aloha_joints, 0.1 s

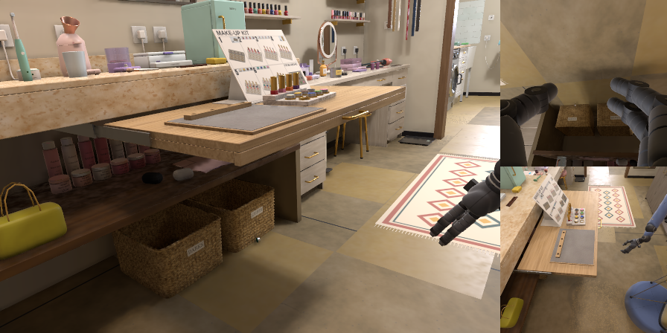R joints 85 43 -143 122 -5 -49 23, 597 -195 501, 49 18 -85, -36 93 -1, 70, tips 0 -47 177, 15 45 178, -15 45 178. Torso joints 566. Base. Camera -96 502 987, 93 -21 -31, -24 -97 -7
[1.479, 0.750, -2.502, 2.124, -0.094, -0.851, 0.399, 0.46, 0.000, -0.047, 0.177, 0.015, 0.045, 0.178, -0.015, 0.045, 0.178, 0.566, 0.000, 0.000, 0.000]

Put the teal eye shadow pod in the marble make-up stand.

[1.483, 0.752, -2.502, 2.125, -0.096, -0.850, 0.400, 0.46, 0.000, -0.047, 0.176, 0.015, 0.045, 0.178, -0.015, 0.045, 0.178, 0.559, 0.000, 0.000, 0.000]
